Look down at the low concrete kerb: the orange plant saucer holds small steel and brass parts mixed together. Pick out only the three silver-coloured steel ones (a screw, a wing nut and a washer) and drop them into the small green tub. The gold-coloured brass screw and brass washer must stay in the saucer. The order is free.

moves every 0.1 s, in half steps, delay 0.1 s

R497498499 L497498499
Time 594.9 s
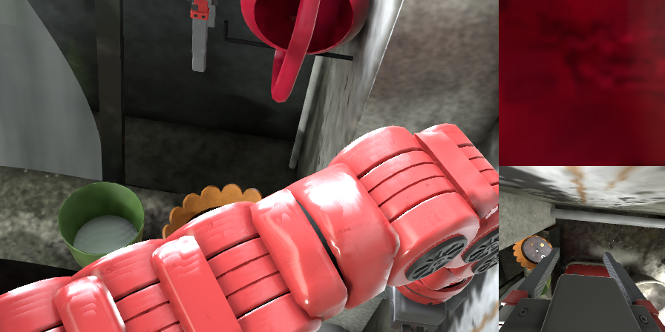C555 R553659310500600500488500401080e509585287 L501659413500600500488500401080e454596403

R497504497 L500500500
R497514499e502514499 L499512498e502518499
R497532499e502532499 L499530498e502534499
R497550499e502550499 L497550499e502552499
R497564499e502558499 L498562501e501562497
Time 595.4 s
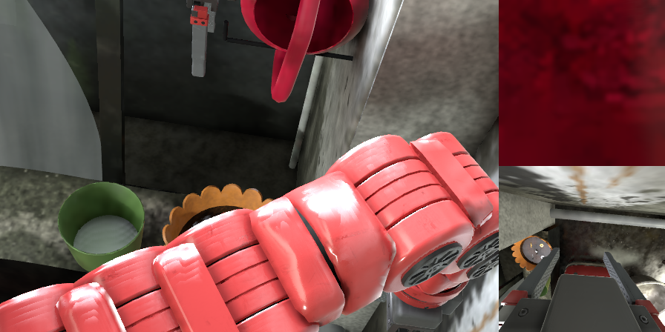C555 R552662310500600500488500401080e509587287 L501662413500600500488500401080e454599403

R497566499e502560499 L500566500e501566497
R497562499e502558499 L499562498e501564497
R499556498e502556499 L499556498e501558497
R499552498e502554499 L497552499e502556499
R500552500e502554499 L497552499e502556499
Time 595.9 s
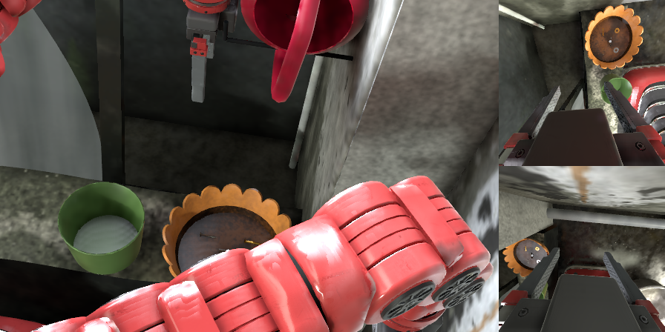C555 R552676309500600500488500401080e509599286 L502676414500600500488500401080e454612402

R498546501e500554500 L497546499e503552501
R498534501e500544500 L497534499e501540504
R497516499e500524500 Le503524501
hold
hold
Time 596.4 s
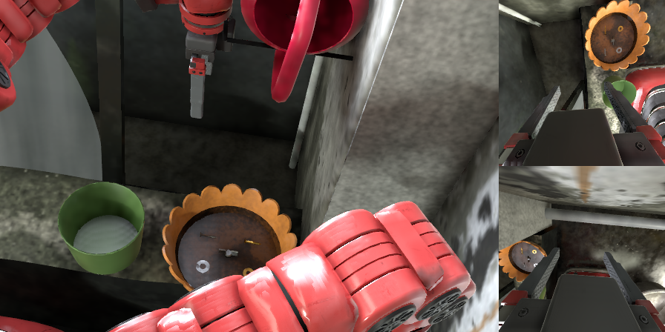C555 R552684310500600500488500401080e509610287 L501684413500600500488500401080e454621403

L500498500
hold
hold
L496514487500500500460
L493534473500500500460e494536487
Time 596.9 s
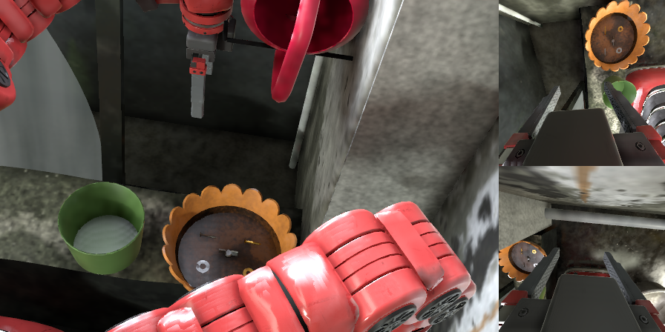C555 R552684309500600500488500401080e509610287 L502684414500600500488500401080e455621403

L492560454500500500460
L489580440500498500465
L488596428
L502498499500500500500
hold
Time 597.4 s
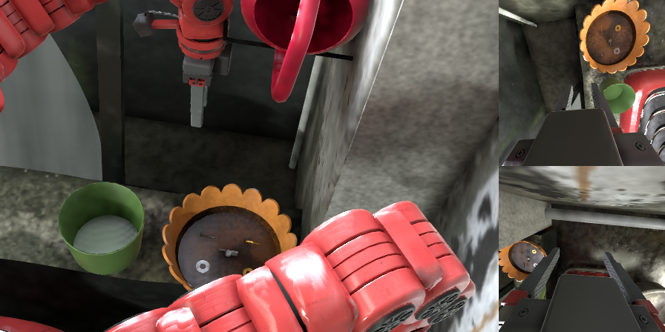C555 R552684309500600500488500401080e509610287 L501691409500600500488500401032e453627400

hold
hold
hold
L477498501e480506502
L456502499e452512501
L431520486
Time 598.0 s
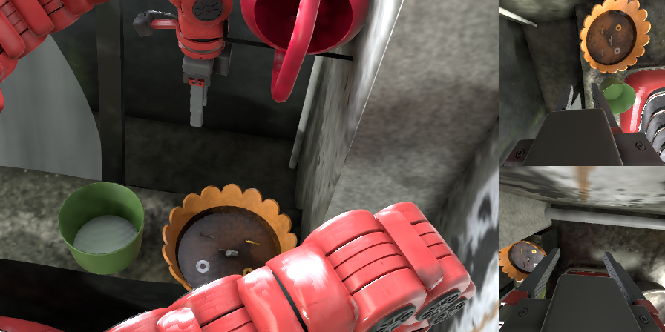C555 R552684309500600500488500401080e509610287 L500691409500600500488500401032e453627400

L428540464499498498500
L445568438
R497498499 L468588418
L489598407
L499602404
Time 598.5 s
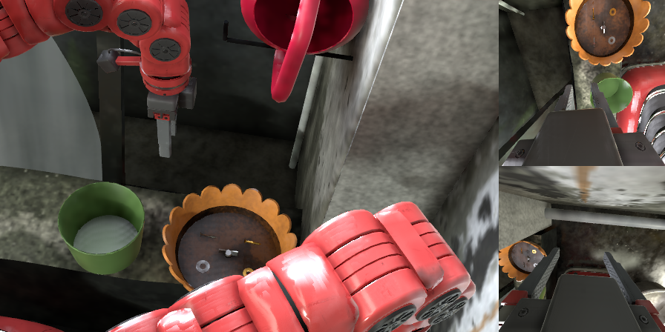C555 R552684309500600500488500401080e509610286 L489703399500600501489501401032e440634396

L515602407499498498500
L532602416
L557598436
L584590452499498498500
L600580470
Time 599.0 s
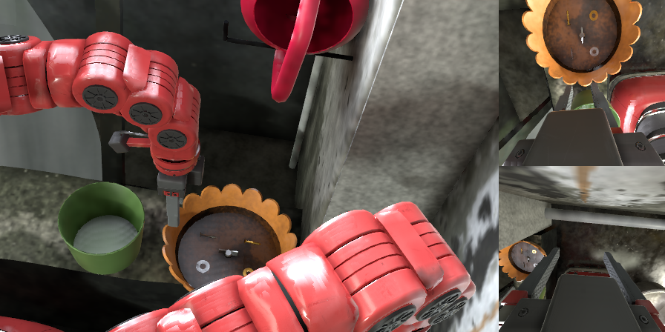C555 R552684309500600500488500401080e509610287 L495725382500600500490500400032e444648384

L607570479
L594560487
L578550488
L554540493
L532532494
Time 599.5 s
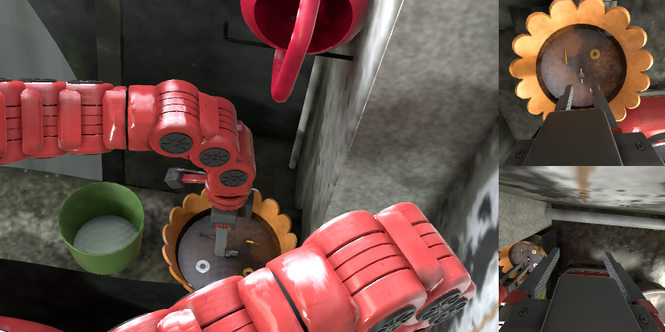C555 R552684309500600500488500401080e509610286 L514740378499600499491499400032e466656376

L518518498
hold
hold
hold
hold
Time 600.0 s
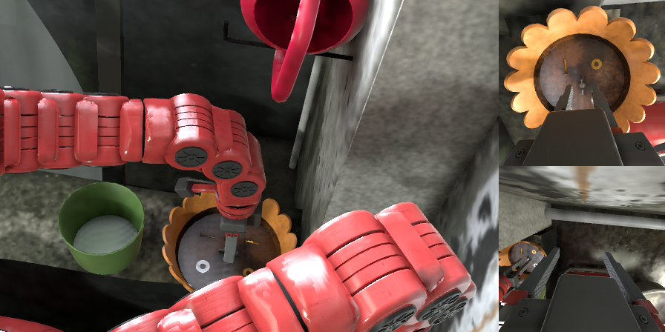C555 R552684309500600500488500401080e509610286 L517743378500600500491500400032e470658373

hold
L499496498
L499494498
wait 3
L498512501
L496524501
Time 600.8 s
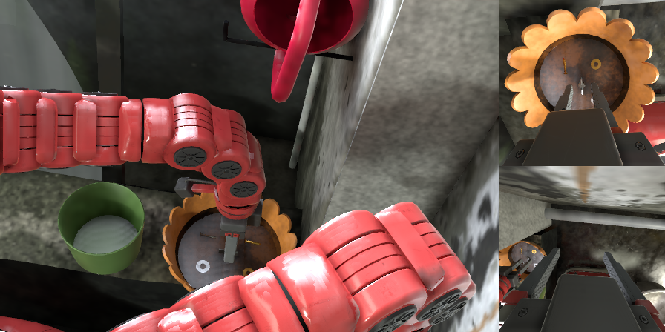C555 R552684309500600500488500401080e509610287 L517743378500600500491500400032e470658373

L496528499
L496520499
L496510501503500501500
L498502501
hold
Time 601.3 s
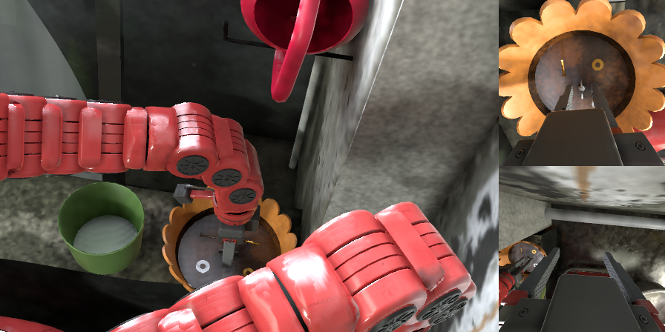C555 R552684309500600500488500401080e509610287 L516748378500600500491500400032e471659371

L500496500500500500468
hold
hold
hold
hold
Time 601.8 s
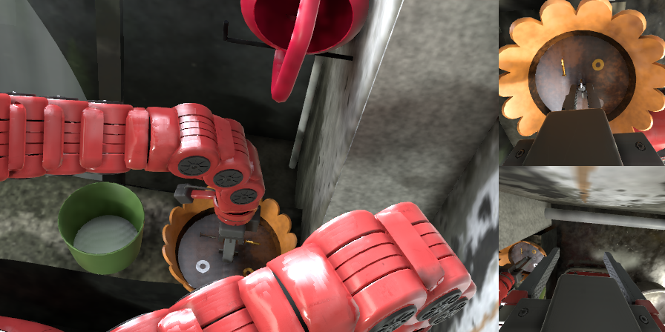C555 R552684309500600500488500401080e509610287 L516748378499600500491500400013e471659371

hold
L497494499
L494476500
L484456501
L454438506
L423428508
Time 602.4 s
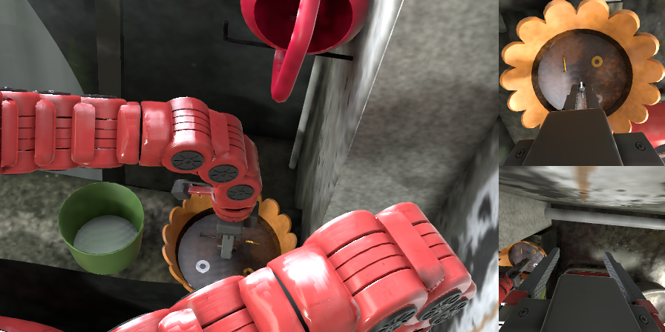C555 R552684309500600500488500401080e509610287 L515744378500600501491501400012e469658372

L396422508498498501500
L384420505495498504500
L382416506490500509500
L384418505485500513500
L379436509484500516500
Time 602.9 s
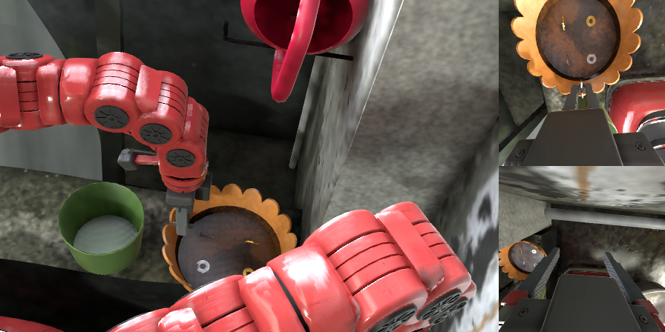C555 R552684309500600500488500401080e509609286 L494727380499600499492499400012e448652381

L376458512484500516500
L384482512485500513500e423478516
L398494509487500512500e434482510
L423500508490500509500e451490503
L445500505e468500498
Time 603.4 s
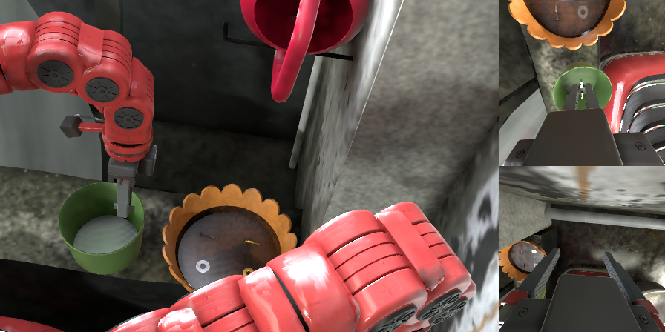C555 R552684309500600500488500401080e509609286 L471720382490599489492488401012e430645386

L468498504
L484498501499500503500
hold
hold
hold
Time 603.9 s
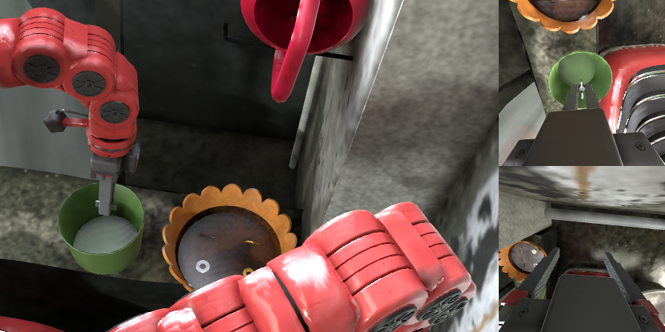C555 R552684309500600500488500401080e509609286 L465721382488598487492486401012e425645385

L499516496
L496538493
L493564490502500499500
L490580488
L489580487
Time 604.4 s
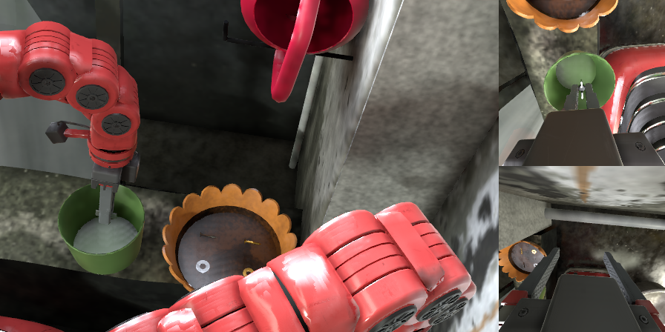C555 R552684309500600500488500401080e509609286 L465728381488598487493486401012e426648384

L488572487
L493554492
L494538494501500497520
L496522495
hold
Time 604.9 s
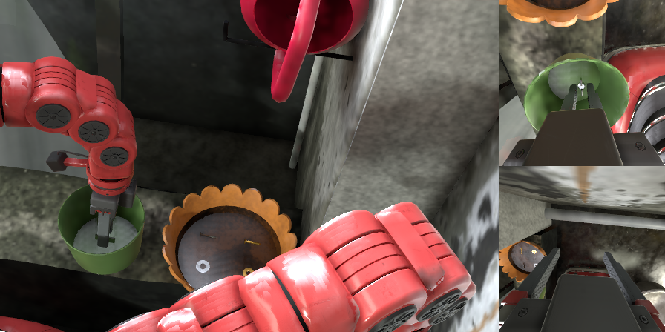C555 R552684309500600500488500401080e509609286 L463741379488598487493486401025e426655381

hold
hold
L498498501
hold
hold
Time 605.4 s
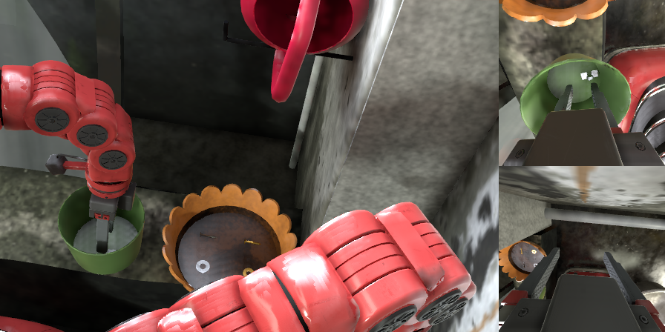C555 R552684309500600500488500401080e509609286 L463742379489599487492486401032e426656381

hold
hold
hold
hold
hold
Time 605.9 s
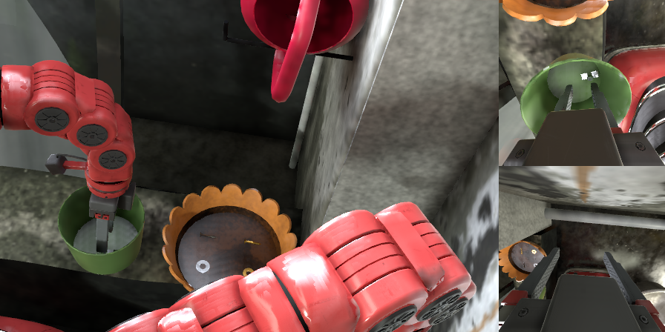C555 R552684309500600500488500401080e509609286 L463742379489599487492486401032e426656381

L501478502
L502456506
L504422511
L507402515
L526392515502500499500
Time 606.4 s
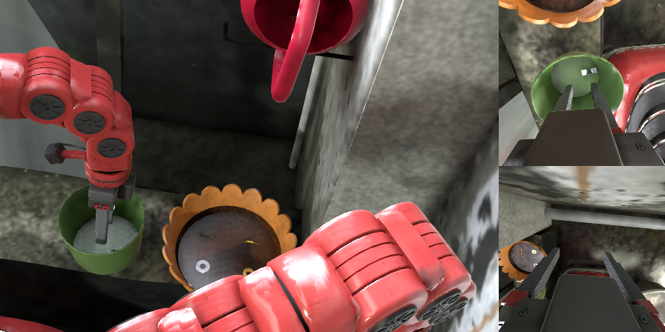C555 R552684309500600500488500401080e509609286 L464734380489599488492487401032e425652382

L550400511504500499500
L582432501507500496500
L608470489508500493500e587500508
L618510475512500490500e595504501
L615538466513500488500e591514488
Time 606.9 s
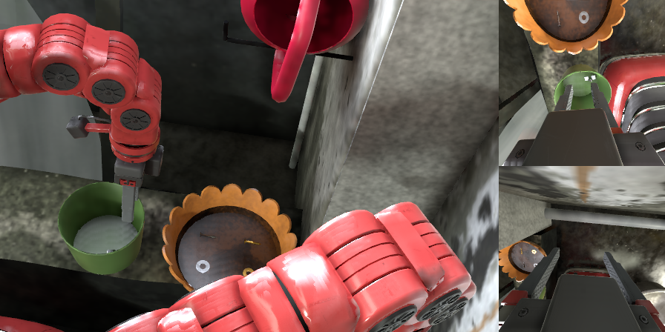C555 R552684309500600500488500401080e509609286 L478719381492599492492491401032e432646385

L602560457513500488500
L593574456512500486500
L581582466
L576582476
L556578486
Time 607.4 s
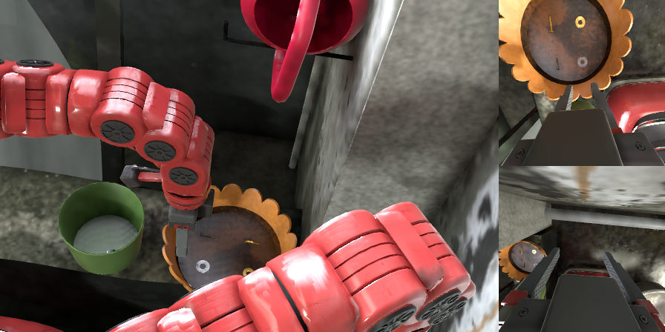C555 R552684309500600500488500401080e509609287 L499734374498600499492499400032e450653380

L542568493503500497500
L522554497
L512538498
L502522499
hold
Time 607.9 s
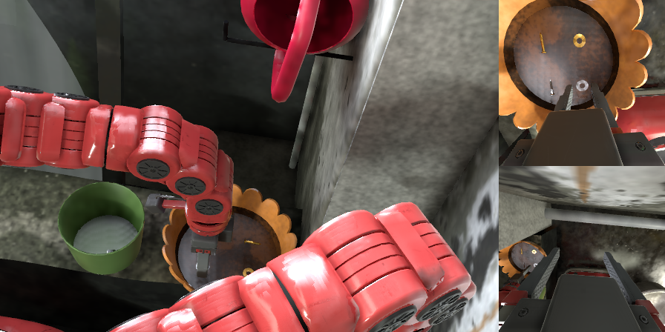C555 R552684309500600500488500401080e509609286 L506747372499600500491500400032e460660373

hold
hold
hold
L500500500
L500504500
L500506500
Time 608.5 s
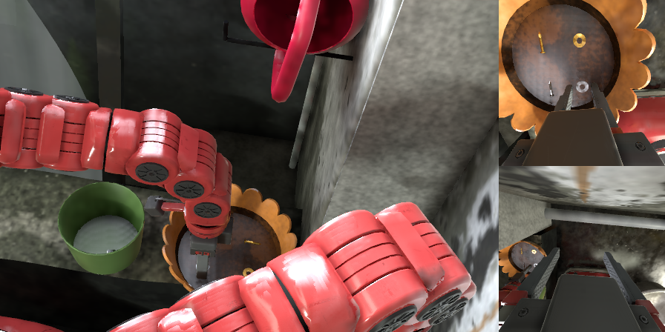C555 R552684309500600500488500401080e509609286 L506748372500600500492500400032e460661373

L500508500
L500508500
L500510500
L499510498
L500498500
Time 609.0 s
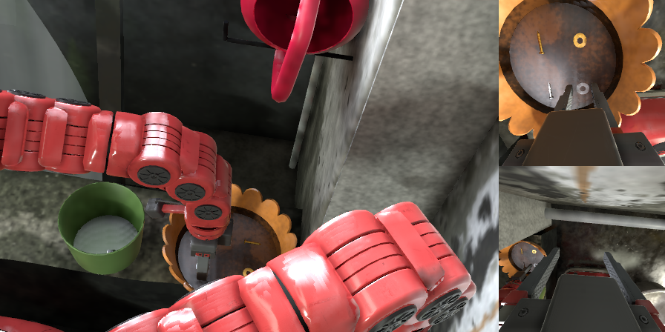C555 R552684309500600500488500401080e509609287 L506749372500600500492500400032e460661372

hold
hold
hold
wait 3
L499498498500500500468
hold
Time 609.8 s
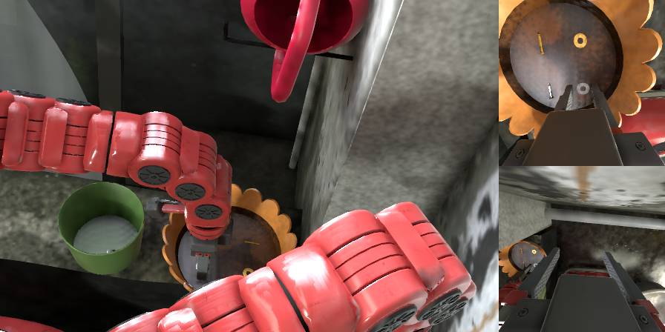C555 R552684309500600500488500401080e509609286 L506749372500600500492500400032e460661372

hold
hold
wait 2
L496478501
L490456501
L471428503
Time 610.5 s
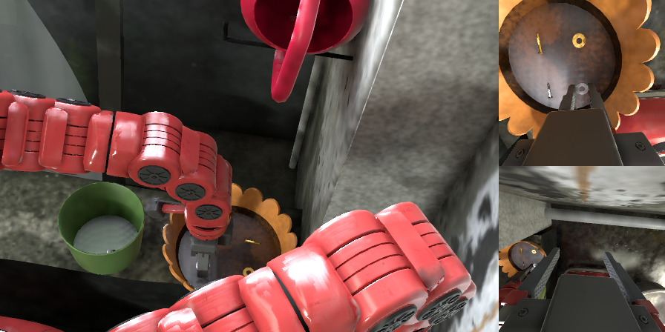C555 R552684309500600500488500401080e509609287 L506749372499600500492500400023e460661372

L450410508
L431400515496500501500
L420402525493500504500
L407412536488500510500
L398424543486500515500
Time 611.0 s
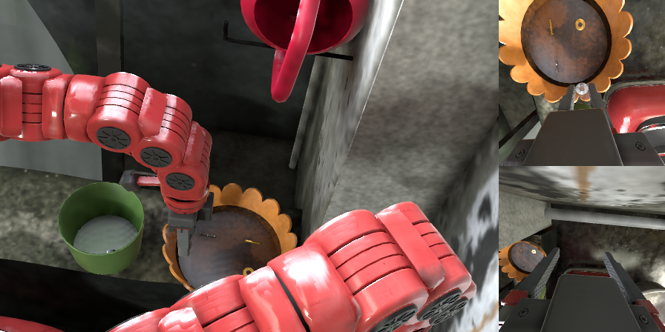C555 R552684309500600500488500401080e509609286 L496731374501600500491500400024e447653380

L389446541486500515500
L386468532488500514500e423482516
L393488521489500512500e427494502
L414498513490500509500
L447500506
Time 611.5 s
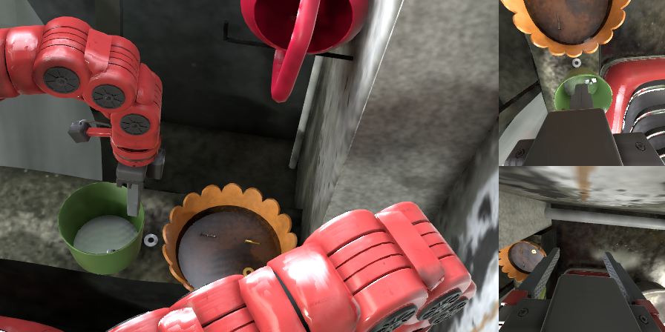C555 R552684309500600500488500401080e509609286 L474721382492599492492491401000e431646385

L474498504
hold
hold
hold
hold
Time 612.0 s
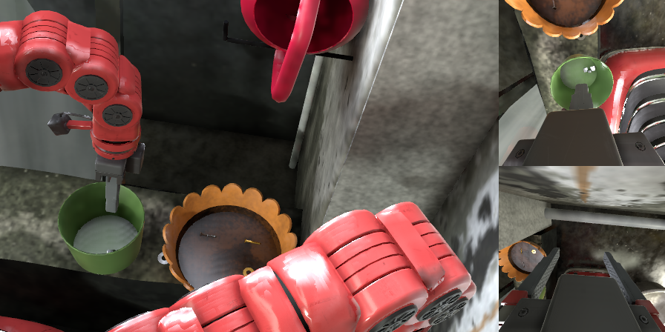C555 R552684309500600500488500401080e509609286 L468721383490599489492488401000e426645385

L504498499500500500532
L522498495503500497500
L544498494506500494500
L573496492510500491500
L594496491513500488500
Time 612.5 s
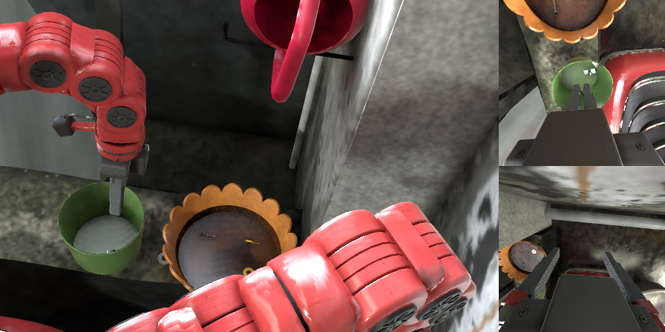C555 R552684309500600500488500401080e509609286 L471721382491599490492489401013e428646385

L598494490513500488500
L589496489513500489500
L568496491510500491500
L548496493
L527496498505500494500
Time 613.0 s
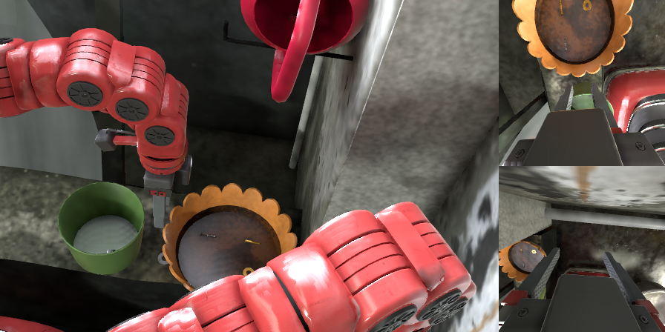C555 R552684309500600500488500401080e509609286 L489721380498600498491498400032e441648383

hold
hold
hold
hold
L487500492500496500500
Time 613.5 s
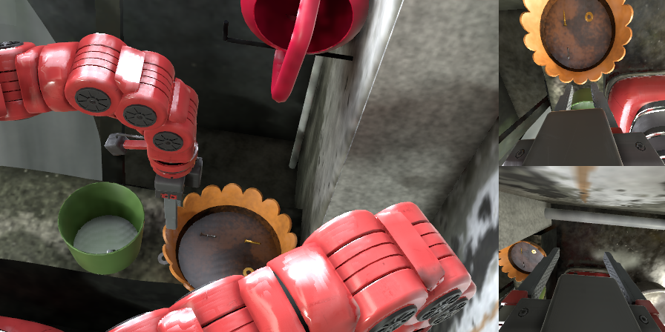C555 R552684309500600500488500401080e509609286 L493720380500600500491500400032e443648382

L472504484500492500500
L457512476500488500500
L452524473498488501500
L464540478
L481554487
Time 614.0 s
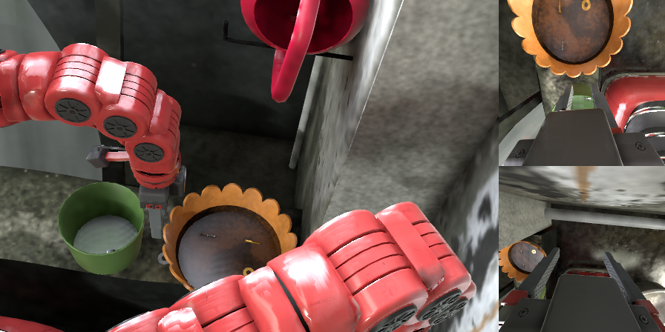C555 R552684309500600500488500401080e509609286 L486723376500600500498500400032e438650380

L492564494500498500500
L495568497
L497568499
L498566501
L498560501
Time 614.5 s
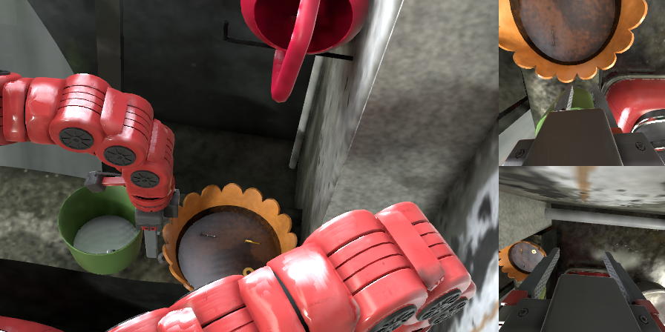C555 R552684309500600500488500401080e509609287 L484738375499600499499499400032e437656378

L498552501
L500540500
L502528499
L504516501502496499500
L511506501502492499500
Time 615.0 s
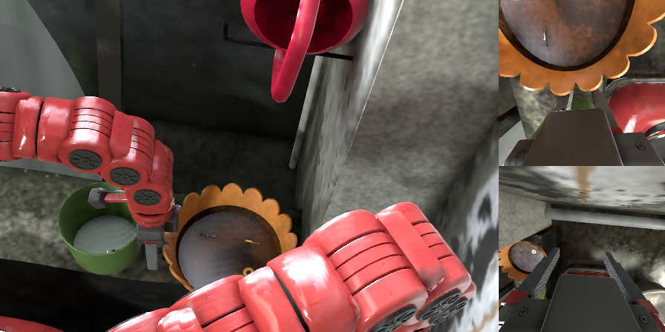C555 R552684309500600500488500401080e509609286 L484748375500600499499499400032e438661375

L517500501501490497500
L518500498499488498500
L516500499500488500500
L516500497500488500500
L510498499
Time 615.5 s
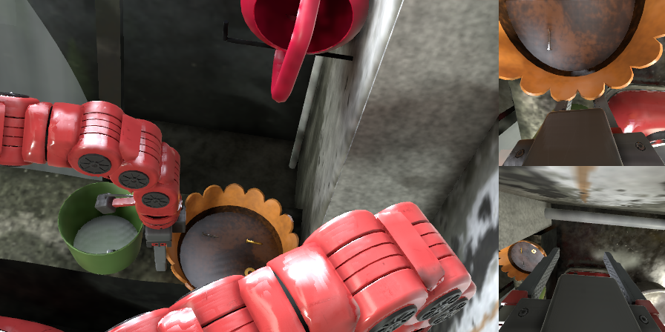C555 R552684309500600500488500401080e509609286 L488749376500600500507500400032e441662374

hold
L500498500
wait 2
L500500500
L499504503
L499506503
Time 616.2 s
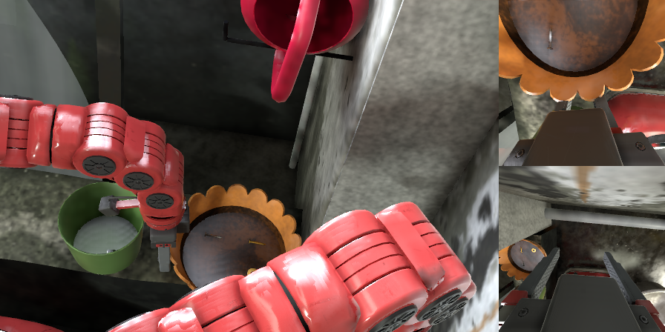C555 R552684309500600500488500401080e509609286 L489749375500600500509500400032e442663374

L499508503
L498508501
L498510501
L500498500
hold
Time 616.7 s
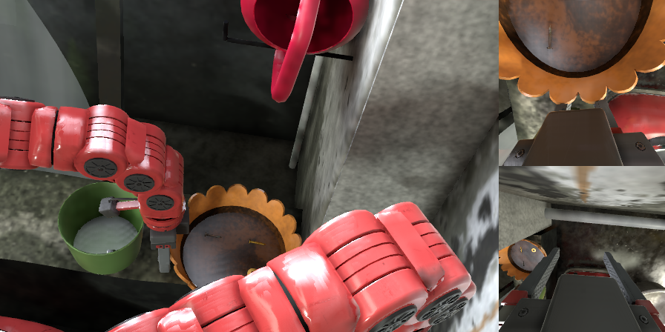C555 R552684309500600500488500401080e509609286 L489750376500600500509500400032e443663374

hold
hold
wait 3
L498498501500500500468
hold
hold
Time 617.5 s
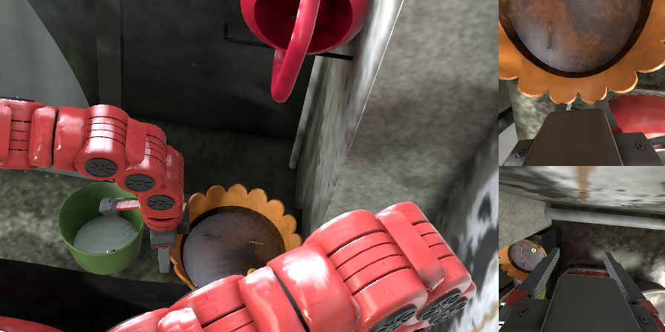C555 R552684309500600500488500401080e509609286 L489750376500600500509500400028e443663374

hold
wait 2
L493480498
L485460499
L482430497
L486406496
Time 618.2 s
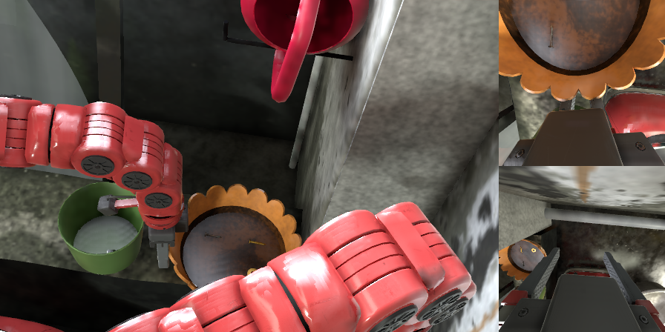C555 R552684309500600500488500401080e509609286 L488748376500600500509500400022e441662374

L491388499
L494378500
L479388507495504504500e488440533
L456408514492510507500e475438541
L428448523487516512500e461450542
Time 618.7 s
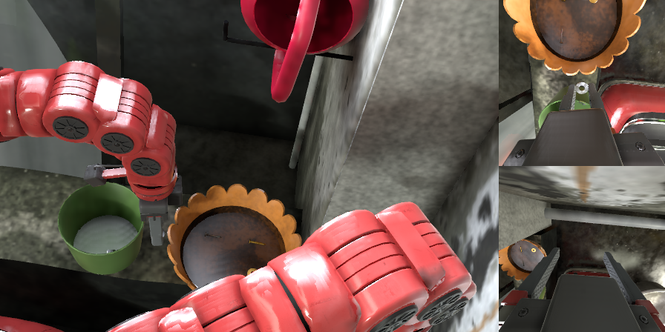C555 R552684309500600500488500401080e509609286 L486726376501600500509500400022e436653378

L412480528483520514500
L412500528483520514500
L422504525485518511500e460494513
L441504519490514509500
L456502514494510506500
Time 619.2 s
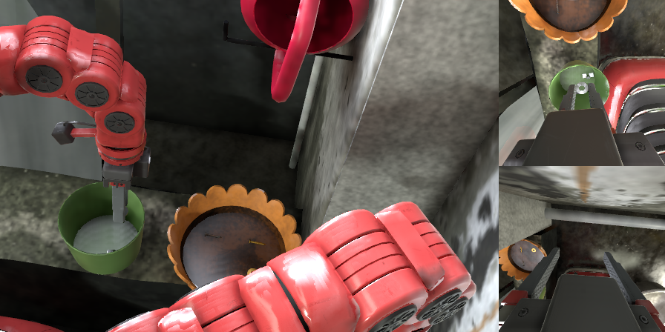C555 R552684309500600500488500401080e509609286 L470720381492599490497490401022e427645384

L475500508
hold
L496498501
hold
hold
L498518501498500501500
